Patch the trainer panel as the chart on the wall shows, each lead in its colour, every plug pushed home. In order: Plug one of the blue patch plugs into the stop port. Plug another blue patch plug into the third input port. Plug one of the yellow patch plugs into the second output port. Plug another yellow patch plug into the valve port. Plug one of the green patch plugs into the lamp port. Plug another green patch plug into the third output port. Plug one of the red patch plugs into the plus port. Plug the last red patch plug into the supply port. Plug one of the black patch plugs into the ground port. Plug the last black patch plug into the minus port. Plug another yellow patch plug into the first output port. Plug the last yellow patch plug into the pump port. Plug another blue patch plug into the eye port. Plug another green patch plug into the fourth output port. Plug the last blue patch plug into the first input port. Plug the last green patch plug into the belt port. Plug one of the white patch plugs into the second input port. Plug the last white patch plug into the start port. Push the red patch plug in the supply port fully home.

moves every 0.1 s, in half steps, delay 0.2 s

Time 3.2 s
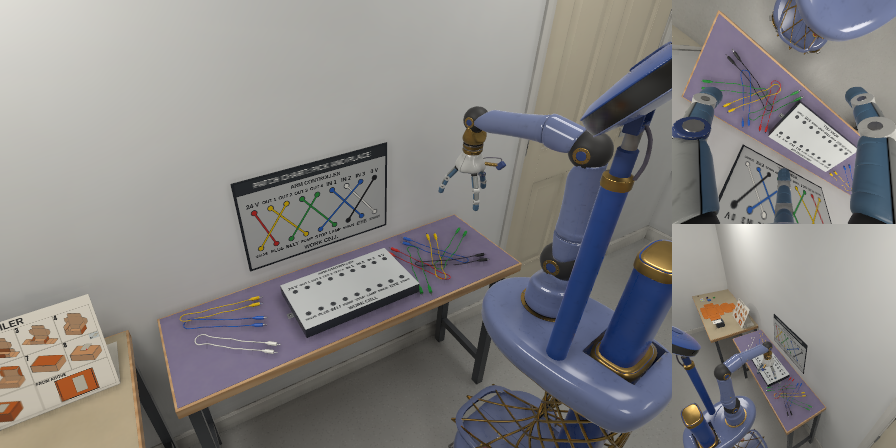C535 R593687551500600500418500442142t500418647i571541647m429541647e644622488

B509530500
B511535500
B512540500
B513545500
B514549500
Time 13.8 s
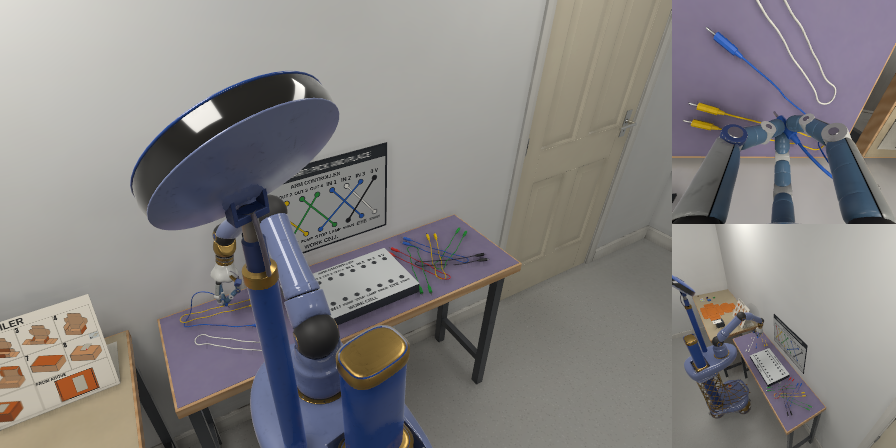C535 R385764522479595479405475484006t500492644i512505646m488504646e447656491

R462480501493496575500
R462474501494498572500
R462450504496498560500
R461428502497500544500
R466412499497500526500m509500496
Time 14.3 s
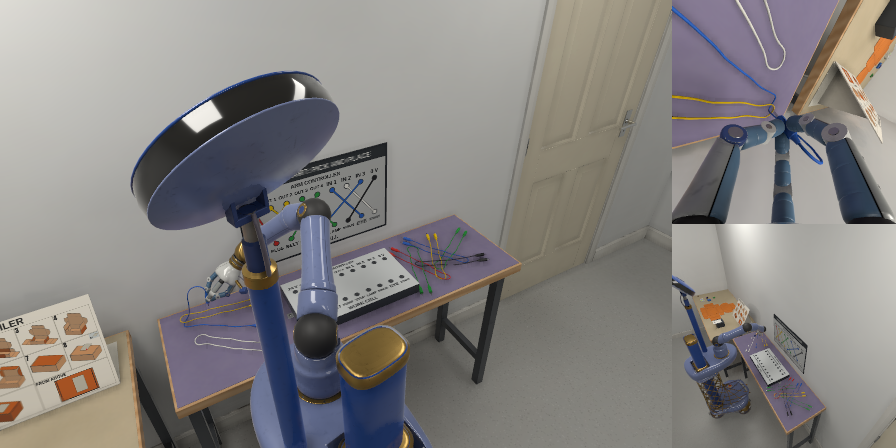C535 R373758522428563471439423483006t500492644i512505646m488504646e476672506

R475402499i491499496
R485394501
R489392501e492432466
R494392501
R495392498
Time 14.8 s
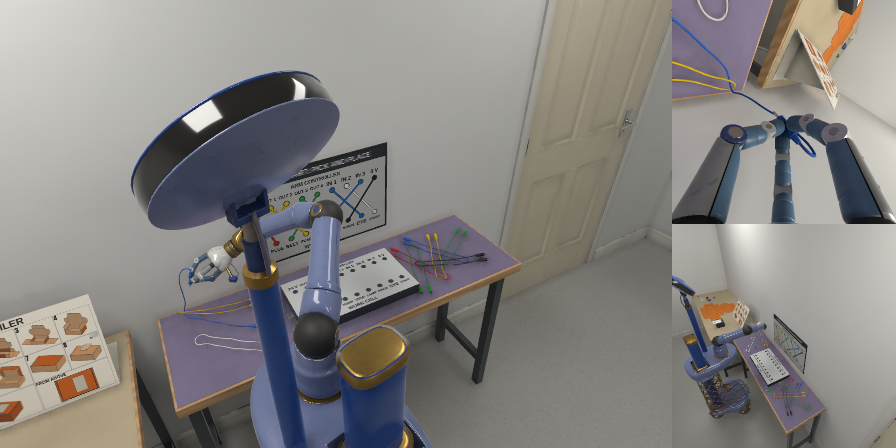C535 R365734522417547470455412484006t500492644i512505646m489505646e481670505

R497392499
R498396501
R497396499
R499398498
R500412500
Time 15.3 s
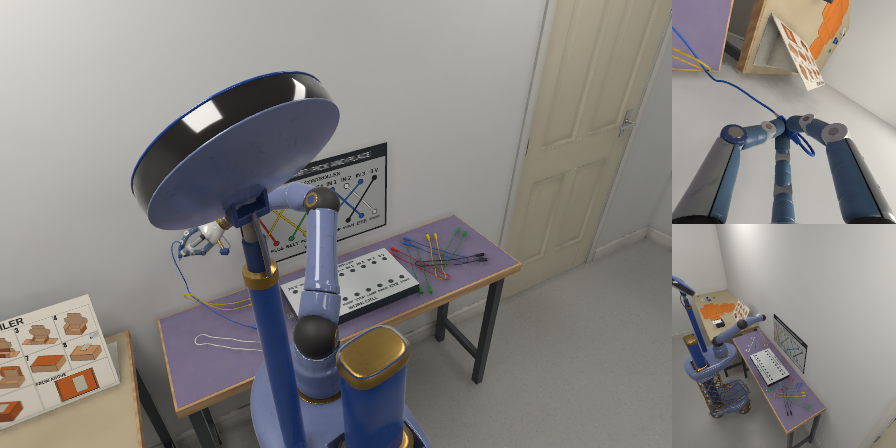C535 R364706522417547470455412484006t500492644i512505646m488505646e480654495

R498428501
R498450501
R500466500
R500472500
R500472500
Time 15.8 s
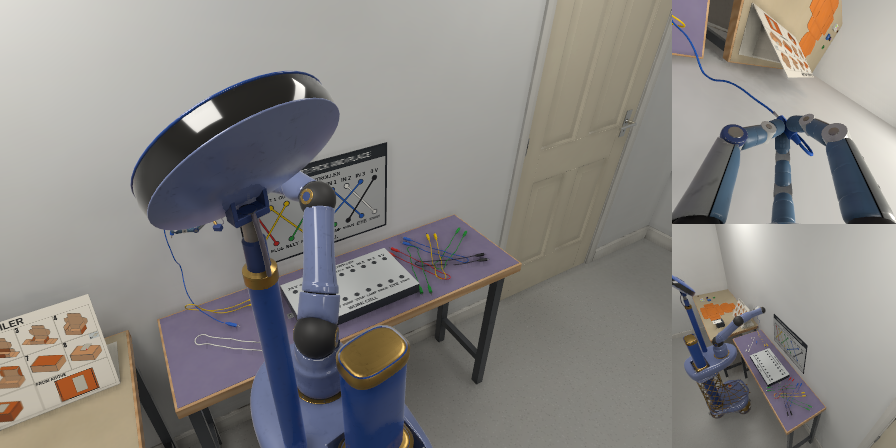C535 R364686522417547470455412484006t500492644i512505646m489505646e478647488

R500472500
R500470500
R500464500
R500460500
R500462500
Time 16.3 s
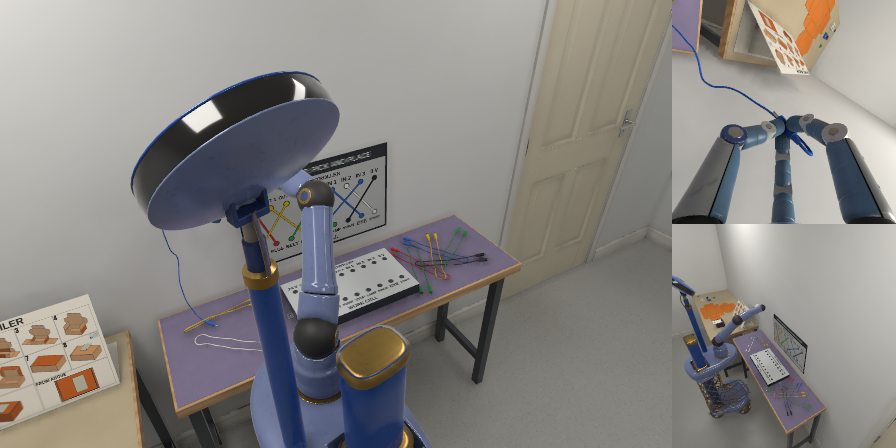C535 R364678522417547470456412484006t500492644i512505646m488505646e476645487

R500464500t500499500
R500454500
R500440500
R500420500t500501500i493498497m507498497
R498410501
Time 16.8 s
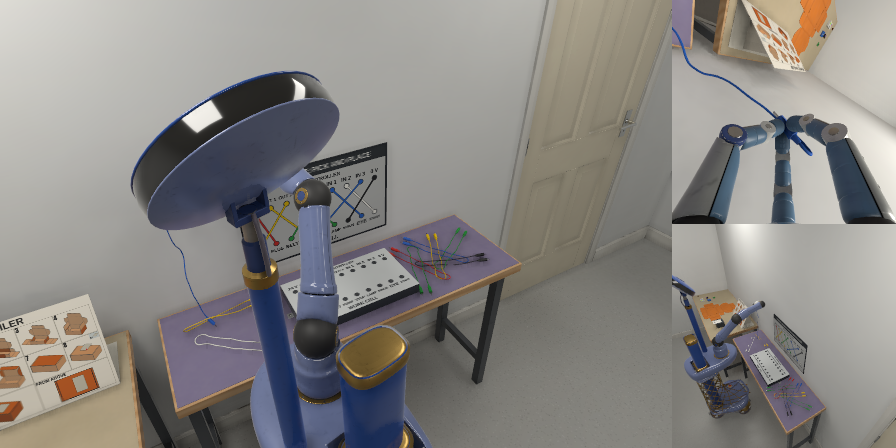C535 R364667522417547470456412484007t500491644i512505646m489505646e474643485

R498418501
R500440500
R500466500t500501499
hold
hold
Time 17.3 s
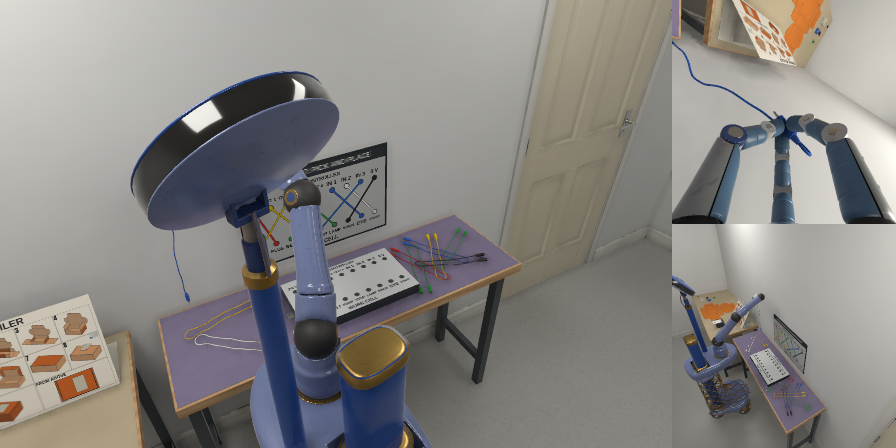C535 R364647522417548470455412484006t500492645i512505646m488504646e468642483

Rm508499497
hold
hold
hold
hold
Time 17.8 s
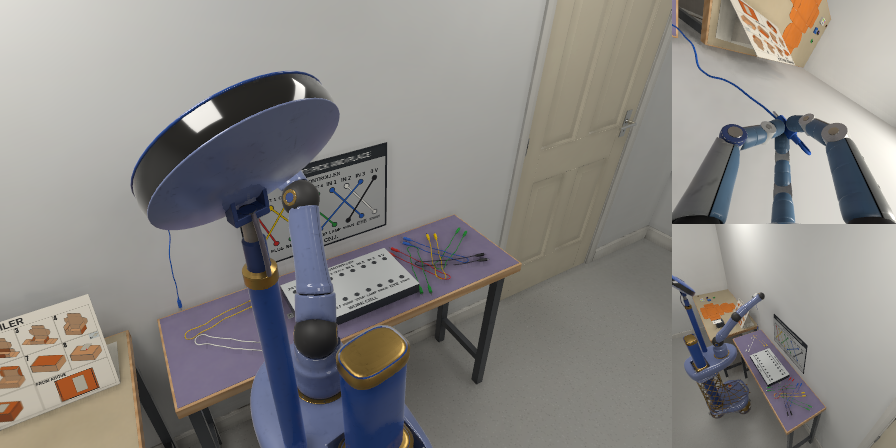C535 R364646522417547470456412484006t500492644i512505646m488504646e467642483

hold
hold
hold
hold
R519498493
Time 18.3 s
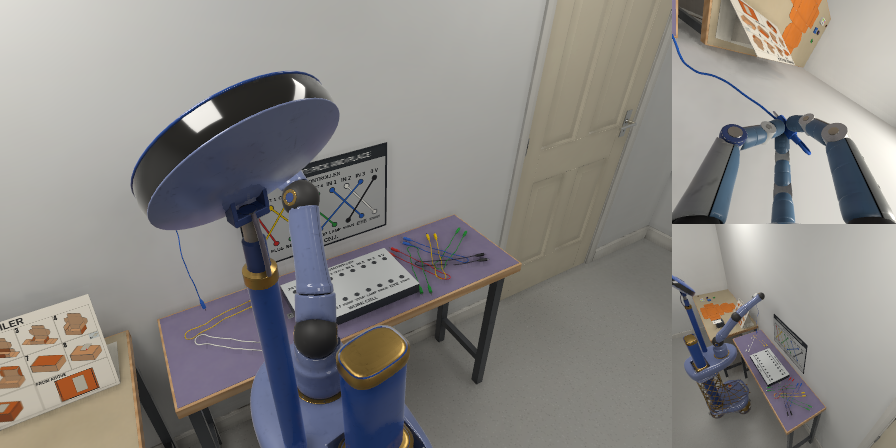C535 R364646522417547470456412484006t500492644i512505646m488504646e467642483

R538498483
R549498478
R548498480
R546500481500500500500
R546500481
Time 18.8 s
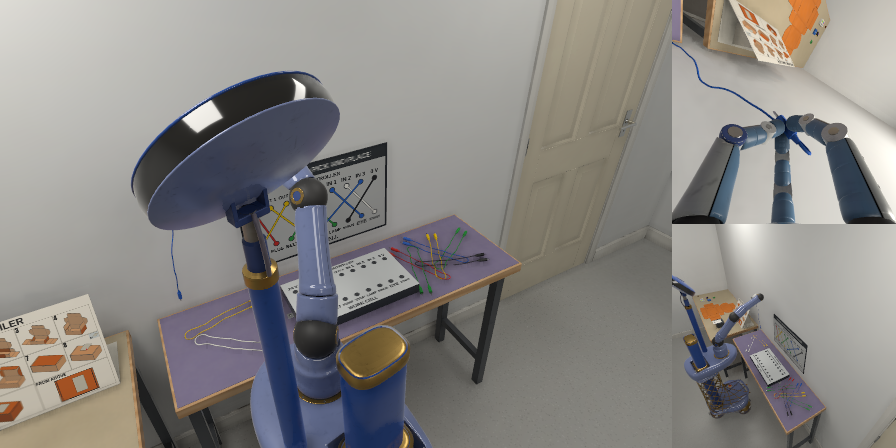C535 R371646519417547470456412484006t500492644i512505646m488504646e474639479

R547506478i492499496
R547516478
R548528480m509500496
R548536480i492499497
R546544481t500500501
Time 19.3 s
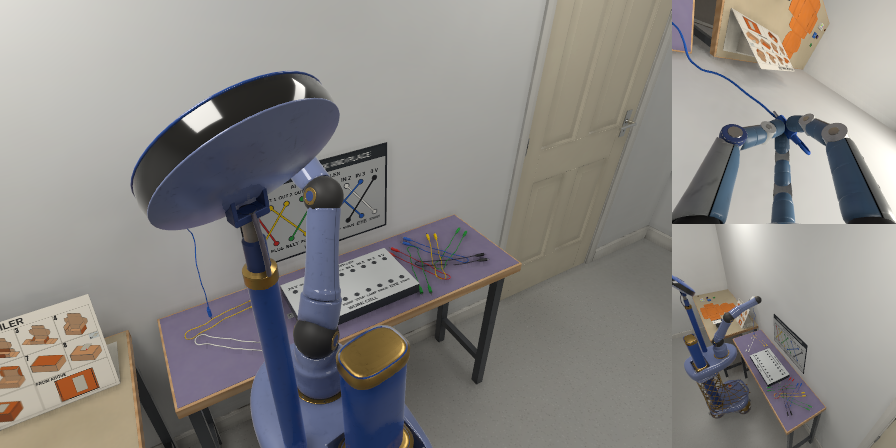C535 R382647515417547471456412484006t500492644i512505646m488504646e483633469

R546548479
R546546479
R546546481
R540558491502500495500
R535570503502500490500t500500499
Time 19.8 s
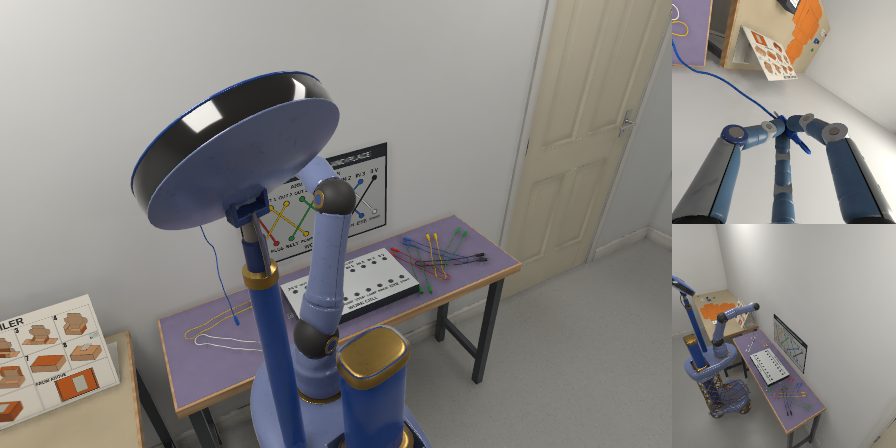C535 R395659509416546471456411484006t500492645i512505646m489504646e490629458

R547568512502502486500
R564560517505504484500
R580550520505506484500i492498497m507498497
R584544520504504485500
R589542525503504487500
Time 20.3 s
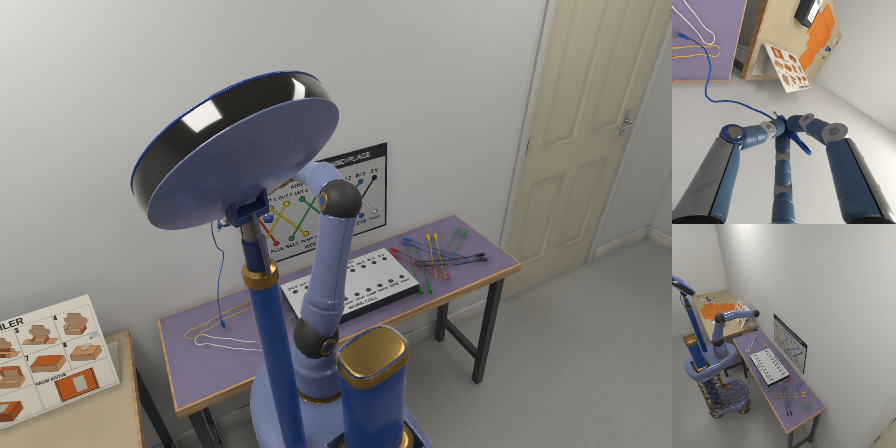C535 R408676510420554473449416483006t500492644i513505646m489504646e493629455

R590540524504504489500t500501500
R589538525504502489500e534512505
R588538523502502490500
R589540525501502493500
R588540523501502493500
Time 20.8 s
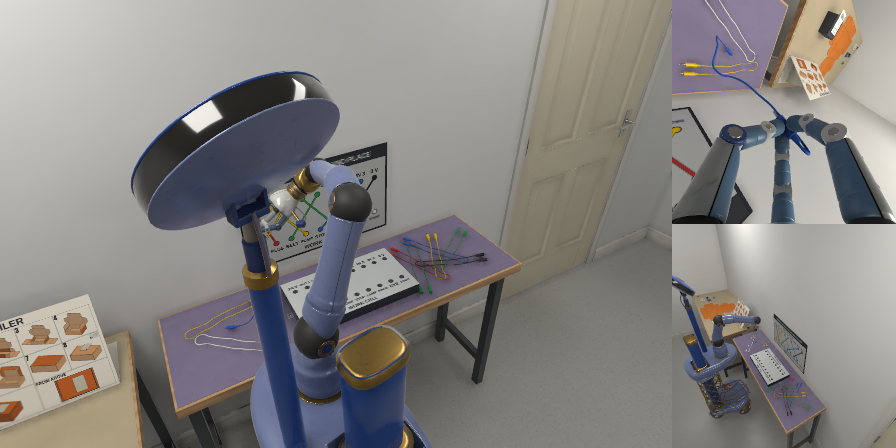C535 R431687517425562478440422483006t500492644i512505646m488504646e499630454

R586542524503502492500
R583548523502504495500
R582564521501510493500
R584582520500518491500
R589592520499522489500
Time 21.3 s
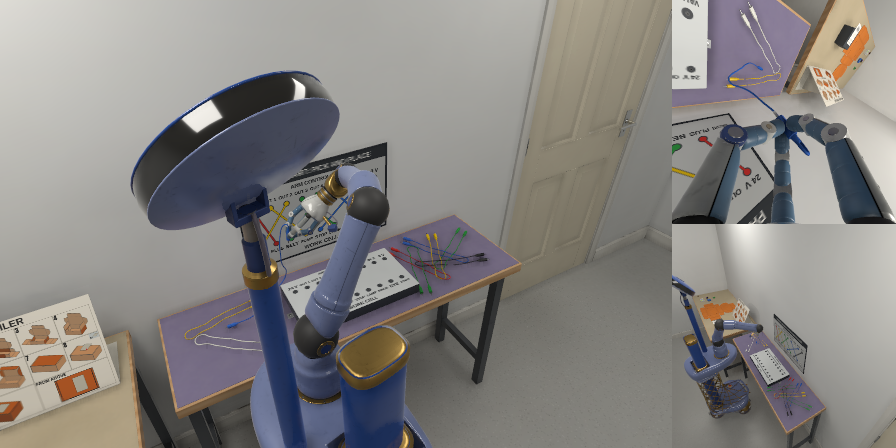C535 R452697523428566481436425483006t500492644i512505646m488504646e509636457

R596594521499524489500
R598592522502526490500
R600590521502528490500
R597592523502530490500
R591596521501530493500
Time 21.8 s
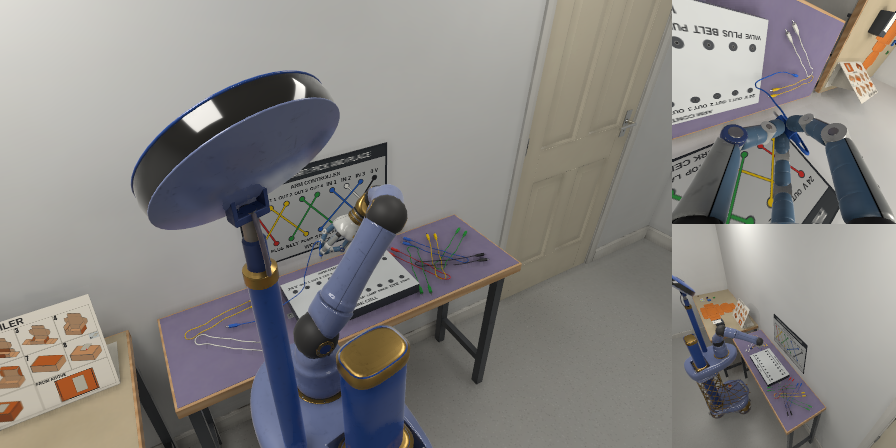C535 R478722530430571494429430496006t500492644i512505646m488504646e520643459

R581606518502530495500
R565614514502528495500
R540608509502520495500
R519594506503512496500
R505568502501506497500
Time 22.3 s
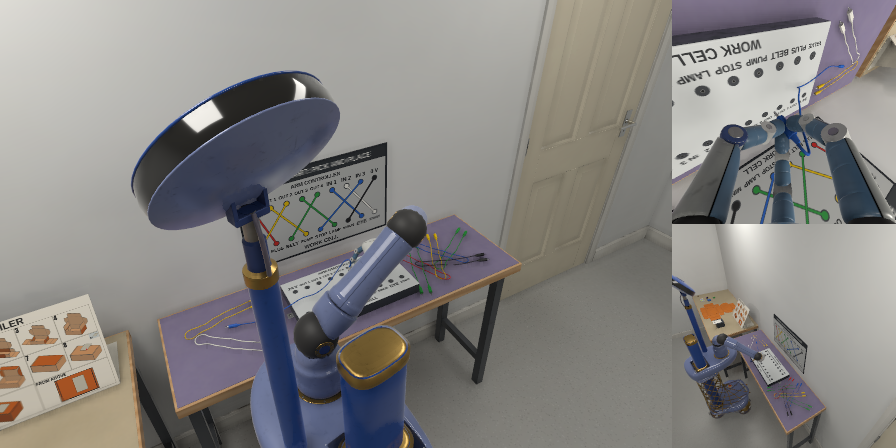C535 R500749535434574512427433515006t500492644i512505646m488504646e532656462

R501544502
R500522500
hold
R500500500
hold
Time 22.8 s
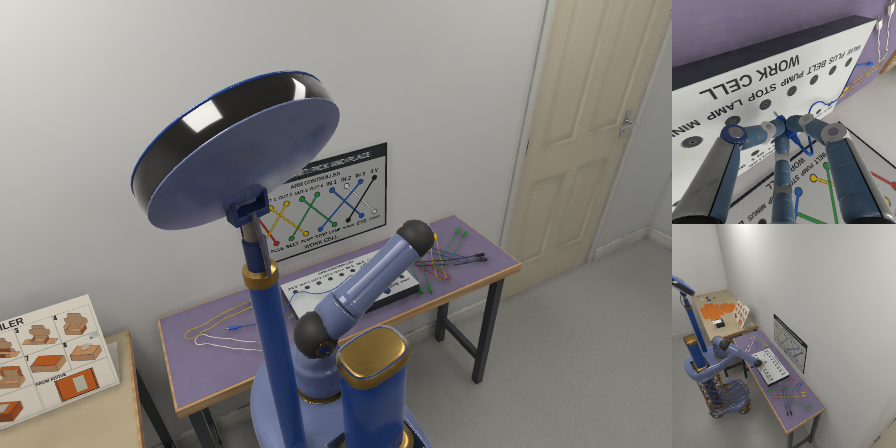C535 R503765536435575516428433518006t500492644i512505646m488504646e537665465

hold
hold
hold
R503510501
R504520503
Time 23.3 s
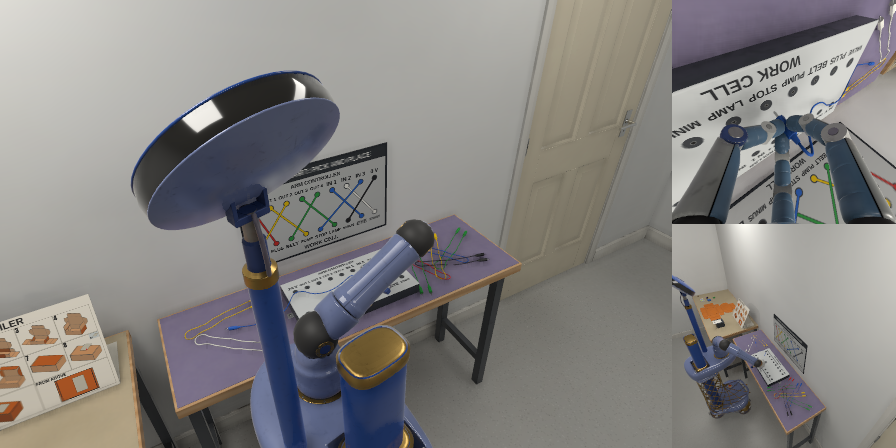C535 R503765536436575516427434518006t500492644i512505646m488504646e537665465

R504518503
R501512502m508499497
R500508500
R500506500
R500506500
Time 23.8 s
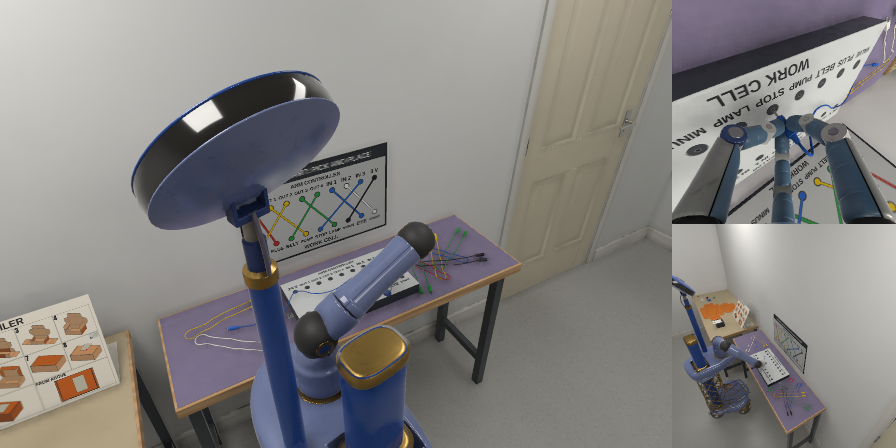C535 R504769537436575516427434518006t500492644i512505646m488504646e538668466

R500506500
hold
hold
hold
hold
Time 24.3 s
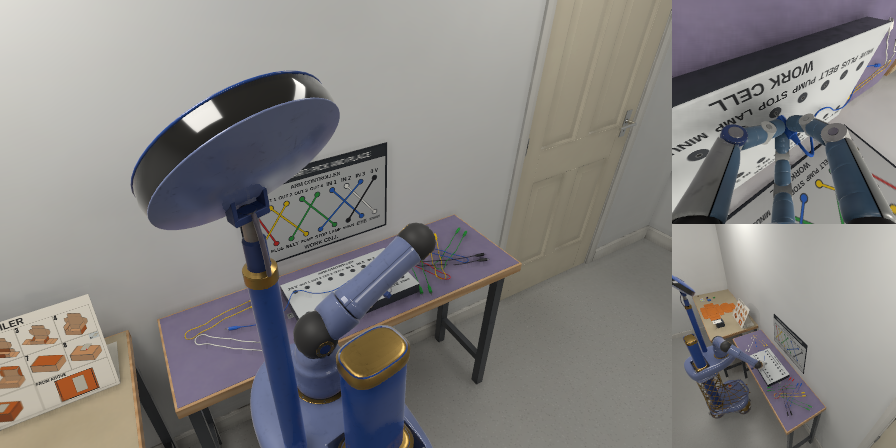C535 R504770537436575516427434518006t500492644i512505646m489504646e539668467

hold
R499504498t500503499i490497495m510498495
R499506498t500503498i489497494m511497494
R500508500
R500508500
R498508501
Ri489497495m511497495
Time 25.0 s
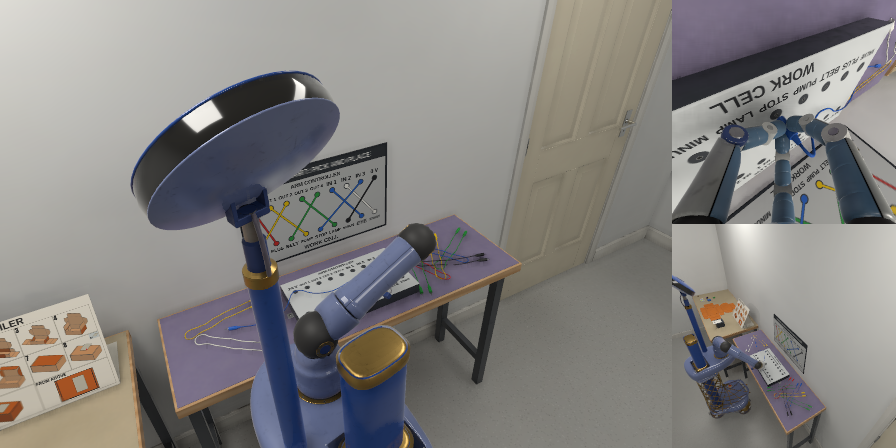C535 R504771536436575516427434518004t500494643i512505645m489504645e539669467

hold
hold
Rt500501500i494498498m506498498
Rt500500501i499500500m501500500
Rt500499500i501500500m499500500
